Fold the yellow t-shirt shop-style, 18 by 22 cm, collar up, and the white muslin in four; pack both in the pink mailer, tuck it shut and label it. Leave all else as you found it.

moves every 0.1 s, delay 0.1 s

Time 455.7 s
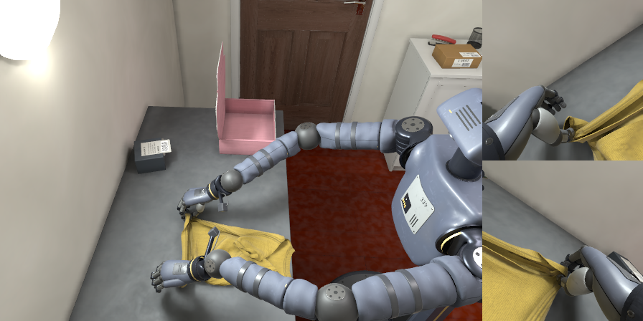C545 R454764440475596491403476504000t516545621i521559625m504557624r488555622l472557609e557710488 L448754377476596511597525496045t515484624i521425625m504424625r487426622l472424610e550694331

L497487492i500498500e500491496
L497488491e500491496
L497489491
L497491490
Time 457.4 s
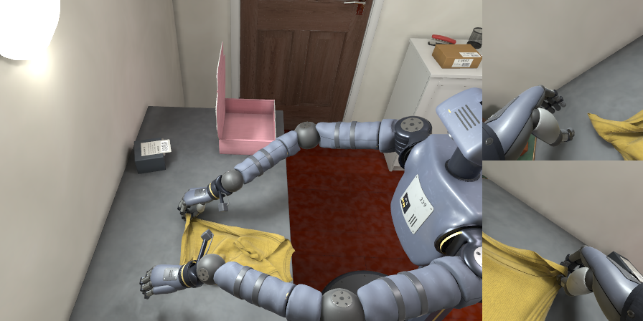C545 R455763440475596491403475504000t516545621i521559625m504557624r488555622l472557609e556710489 L444744368476596511597525496046t515484624i521423625m504423625r487422622l472421610e550689325

R511500500 L511501499 B511500501
R513500500 L513500500 B513500501
R514500500e505498511 L514499500 B514500500
R514501499 L514500500 B514500500
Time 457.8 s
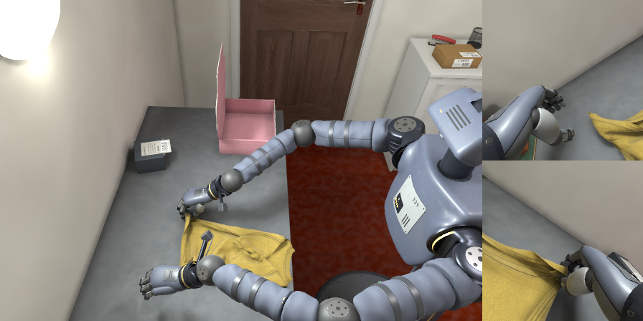C545 R454764440475596491403475504000t516545621i521559625m504557624r488555622l472557609e553711493 L444744367476596511597525496046t515484624i521423625m504423625r487422622l472421610e547687319

R515500500 L515500500 B515500500
R516500500 L515500500e504495488 B515500500
R514499500 L514500501e505494490 B515500500
R513500500 L514500500 B514500500
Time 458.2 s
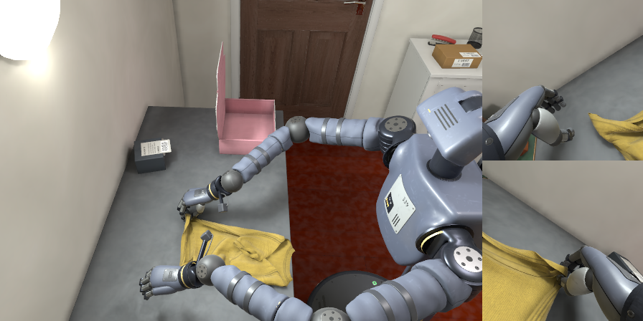C545 R454763440475596491403475504000t516545621i521559625m504557624r488555622l472557609e549711498 L444744367476596511597525497046t515484624i521423625m504423625r487422622l472421610e543686314

R512500500 L513500500 B513500500
R511500500 L511499500 B511500500
R510500500 L509499500 B509500500
R508500500 L507499500 B507500500
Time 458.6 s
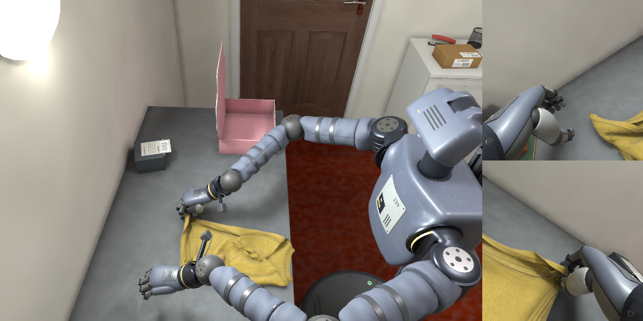C545 R454764440475596491403475504000t516545621i521559625m504557624r488555622l472557609e546712501 L444744367476596511597525496046t515484624i521423625m504423625r487422622l472421610e539685309

R505499500 L505500500 B505500500
L503500500
hold
hold
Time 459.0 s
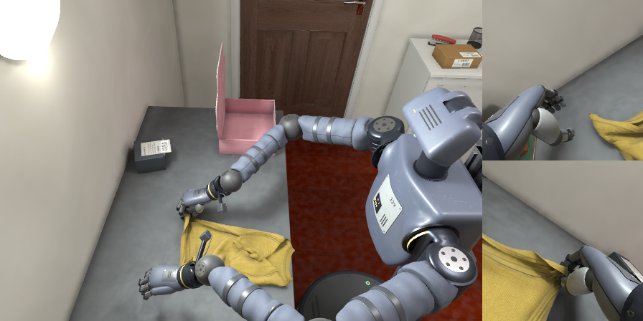C545 R454764440475596491403476504000t516545621i521559625m504557624r488555622l472557609e544712502 L444744367476596511597525496046t515484624i521423625m504423625r487422622l472421610e538685308

hold
R500500500
hold
hold
